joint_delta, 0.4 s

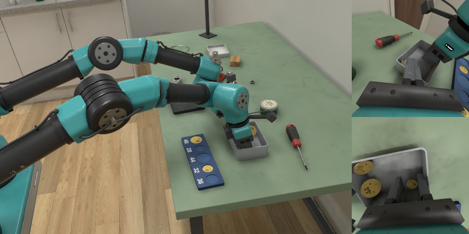R joints -18 72 52 -31 54 -140, 847 -19 33, 22 -3 -98, -11 -99 0, 32. L joints 2 69 46 65 52 72, 877 88 71, 44 -85 -29, -89 -46 -1, 0. Camera 515 -798 726, 13 82 -56, 97 -21 -9

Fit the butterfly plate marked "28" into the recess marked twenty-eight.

R503507503496489504500 L501506499496498500501
